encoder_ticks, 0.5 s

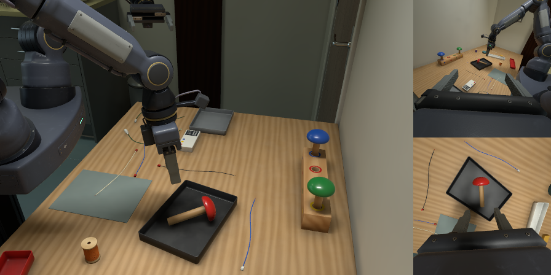R joints 9 30 9 106 136 -45 14, 478 -257 148, 13 -9 -99, 24 -96 12, 55. L joints 55 17 13 106 48 89 50, 380 283 314, 27 -94 -22, -95 -29 7, 110. Torso joints 531. Base. Camera 552 -881 615, 0 85 -52, 100 0 0
2147,2384,2151,3249,3601,1537,2212,55,2674,2239,2196,3252,2592,3060,2613,110,531,0,0,2048

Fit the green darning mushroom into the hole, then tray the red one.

2141,2372,2148,3261,3591,1542,2224,55,2674,2238,2196,3252,2592,3060,2613,110,531,0,0,2048
